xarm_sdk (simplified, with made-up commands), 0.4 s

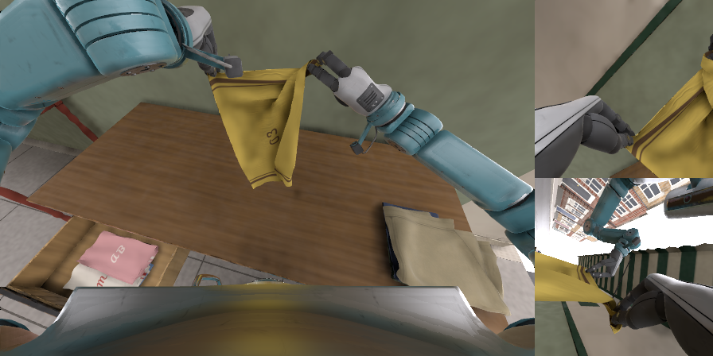R 491 -98 1280, 83 56 8, -47 61 64, 0, tips 18 42 125, 22 53 126, 3 44 122. L 490 107 1278, 50 0 -87, -87 -1 -50, 0, tips 15 -44 124, 22 -50 126, 4 -46 125. Base. Head 0 55. Camera 113 0 1441, 57 0 -82, 0 -100 0
right.set_servo_cartesian([491.4, -98.3, 1280.0, 83.2, 49.5, 118.7])
right.set_gripper_position(0)
right.move_thumb(17.8, 41.7, 125.3)
right.move_index(22.3, 52.9, 126.5)
right.move_middle(3.3, 43.9, 122.4)
left.set_servo_cartesian([489.9, 107.3, 1277.9, -150.1, 0.0, -89.6])
left.set_gripper_position(0)
left.move_thumb(14.5, -44.1, 123.6)
left.move_index(21.8, -49.8, 125.5)
left.move_middle(4.5, -45.6, 125.0)
base.move(0.0, 0.0, 0.0)
head.move(-0.1, 55.0)

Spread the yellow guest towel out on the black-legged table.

right.set_servo_cartesian([491.4, -98.3, 1280.0, 83.1, 49.6, 118.5])
right.move_thumb(21.1, 81.8, 102.8)
right.move_index(17.2, 22.4, 110.0)
right.move_middle(5.2, 38.3, 118.0)
left.set_servo_cartesian([490.0, 108.2, 1277.7, -150.1, 0.2, -89.8])
left.move_thumb(20.1, -78.9, 103.6)
left.move_index(17.7, -23.2, 111.0)
left.move_middle(5.0, -34.0, 117.7)
base.move(0.0, -0.1, 0.0)
